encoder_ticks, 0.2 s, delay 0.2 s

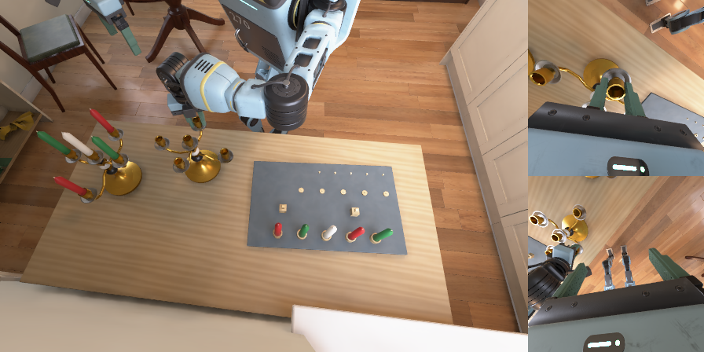R joints 125 21 -71 85 -79 114 -111, 490 -93 403, 0 0 -100, 0 -100 0, 110. L joints 115 28 -95 105 91 -86 -49, 461 91 178, 1 1 -100, -81 58 0, 28. Torso joints 443. Base. Camera 659 614 837, -29 -31 -91, -69 72 -3
3474,2282,1243,3019,1150,3347,787,110,3358,2364,962,3239,3082,1074,1493,28,443,0,0,2048

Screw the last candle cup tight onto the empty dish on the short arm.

3474,2282,1243,3019,1150,3347,787,110,3358,2364,962,3239,3082,1074,1487,40,443,0,0,2048
